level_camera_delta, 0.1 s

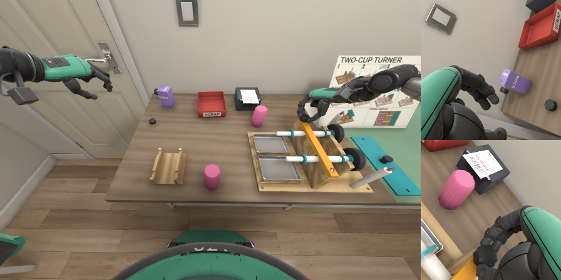R 359 356 396, 1 100 0, -35 0 94, 22, tips 15 28 124, 25 64 125, 7 66 125, -10 42 57, -22 42 51. L -349 252 397, -7 91 41, -69 25 -68, 32, tips 15 -23 124, 23 -70 125, 6 -70 125, -10 -40 66, -22 -39 59. Base. Head 0 46. Camera 494, 0 78 62, 100 0 0

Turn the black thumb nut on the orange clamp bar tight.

R501501500500548500485t503527490i497486495m499485494r500500500l500500500 L500500500500500500501t500500500i500500500m500501500r500500500l500500500 B500500500
